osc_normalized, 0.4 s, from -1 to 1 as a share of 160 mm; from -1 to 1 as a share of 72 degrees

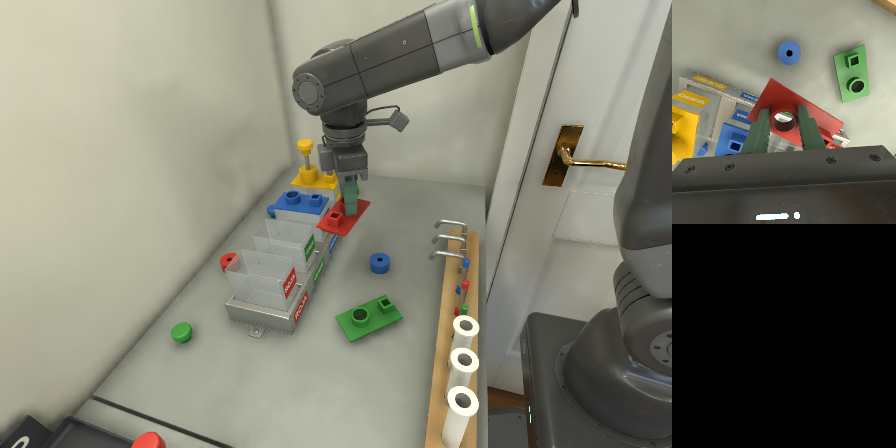R 511 -121 163, 0 0 -100, -48 88 0, 30. Base. Camera 342 376 516, 29 -74 -61, -95 -32 -7

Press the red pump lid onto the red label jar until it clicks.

[0.255, 0.275, 0.048, -0.001, -0.001, 0.418, 0.73, 0.000, 0.000, 0.000]
